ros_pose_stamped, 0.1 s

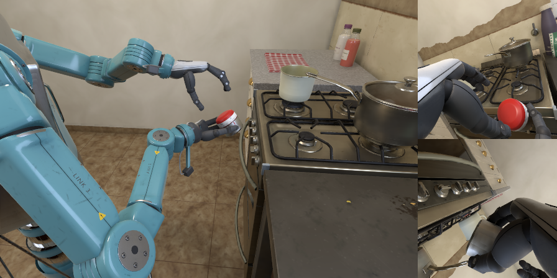R 534 -249 975, 84 -53 15, 55 79 -29, 53, tips 15 13 124, 22 81 125, 4 80 125. L 505 -200 1058, 29 -49 -82, -90 15 -40, 77, tips 15 -1 125, 21 -93 126, 4 -93 125. Camera 116 -673 1338, 51 65 -57, 78 -63 -2
right_pose: {position: {x: 0.5337, y: -0.2485, z: 0.9752}, orientation: {x: 0.085, y: 0.645, z: -0.316, w: 0.690}}
right_gripper: {position: 0.0530}
right_thumb: {thumb_x: 0.0152, thumb_y: 0.0125, thumb_z: 0.1243}
right_index: {index_x: 0.0218, index_y: 0.0812, index_z: 0.1255}
right_middle: {middle_x: 0.0040, middle_y: 0.0798, middle_z: 0.1253}
left_pose: {position: {x: 0.5052, y: -0.1997, z: 1.0584}, orientation: {x: 0.582, y: -0.757, z: 0.295, w: 0.037}}
left_gripper: {position: 0.0773}
left_thumb: {thumb_x: 0.0153, thumb_y: -0.0009, thumb_z: 0.1247}
left_index: {index_x: 0.0211, index_y: -0.0931, index_z: 0.1256}
left_middle: {middle_x: 0.0042, middle_y: -0.0933, middle_z: 0.1253}

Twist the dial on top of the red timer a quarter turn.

right_pose: {position: {x: 0.5338, y: -0.2491, z: 0.9752}, orientation: {x: 0.084, y: 0.647, z: -0.314, w: 0.690}}
right_gripper: {position: 0.0385}
right_thumb: {thumb_x: 0.0170, thumb_y: 0.0417, thumb_z: 0.1182}
right_index: {index_x: 0.0209, index_y: 0.0600, index_z: 0.1222}
right_middle: {middle_x: 0.0041, middle_y: 0.0689, middle_z: 0.1230}
left_pose: {position: {x: 0.5071, y: -0.2033, z: 1.0535}, orientation: {x: 0.581, y: -0.757, z: 0.297, w: 0.039}}
left_thumb: {thumb_x: 0.0154, thumb_y: -0.0012, thumb_z: 0.1244}
left_index: {index_x: 0.0211, index_y: -0.0932, index_z: 0.1256}
left_middle: {middle_x: 0.0041, middle_y: -0.0938, middle_z: 0.1253}
